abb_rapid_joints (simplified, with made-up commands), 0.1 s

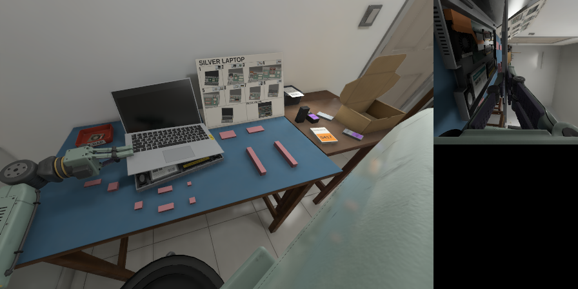R joints -69 74 79 94 23 81 -13, 672 -31 94, -21 -97 -9, -2 -8 100, 4. Torso joints 528. Base. Head -38 44. Camera 221 -50 462, 57 -44 -69, -61 -79 0
MoveAbsJ [-69.0,73.7,79.2,94.5,22.7,81.1,-12.6], v10, fine, tool0;
g_MoveTo 3.7;
Set_torso [528.5];
Set_base [0.0,0.0,0.0];
Set_head [-37.7,43.8];

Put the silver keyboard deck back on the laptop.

MoveAbsJ [-69.4,73.4,79.7,95.1,23.4,80.5,-12.2], v30, fine, tool0;
g_MoveTo 0.0;
Set_base [0.0,0.1,0.0];
